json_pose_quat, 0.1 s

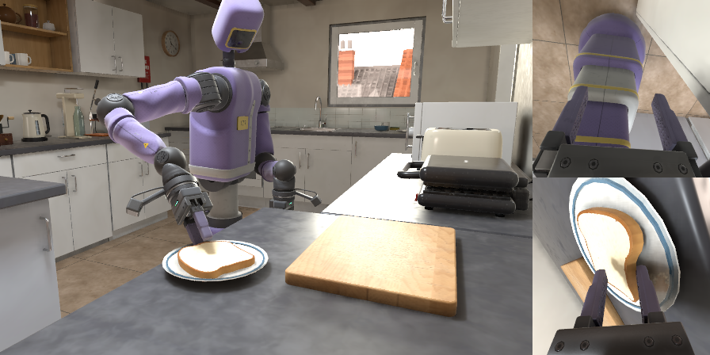R 254 -498 466, 63 -33 -71, -62 33 -71, 30. L 224 -31 341, 0 0 -100, 0 -100 0, 68. Camera 650 -1074 708, -41 89 -18, 91 42 0
{"right": {"position": [0.254, -0.498, 0.466], "rotation": [0.199, -0.476, 0.792, -0.328], "gripper": 0.030}, "left": {"position": [0.224, -0.031, 0.341], "rotation": [0.002, -1.000, 0.000, 0.002], "gripper": 0.068}}

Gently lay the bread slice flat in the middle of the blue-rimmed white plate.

{"right": {"position": [0.237, -0.489, 0.472], "rotation": [0.199, -0.476, 0.791, -0.330]}, "left": {"rotation": [0.001, -1.000, 0.000, 0.001]}}
